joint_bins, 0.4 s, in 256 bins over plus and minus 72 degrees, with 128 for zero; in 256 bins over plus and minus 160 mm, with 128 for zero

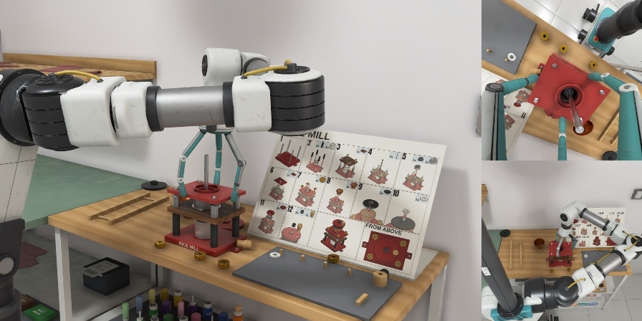R joints 105 68 -94 115 -81 93 142, 424 -253 132, -1 5 -100, 8 100 5, 120, tips 0 -61 200, 59 36 199, -59 36 200. Torso joints 326. Base. Camera -531 -906 471, 83 50 -22, 52 -85 2

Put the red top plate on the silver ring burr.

127 128 128 128 127 127 128 153 128 128 128 128 128 128 128 128 128 128 128 128 128
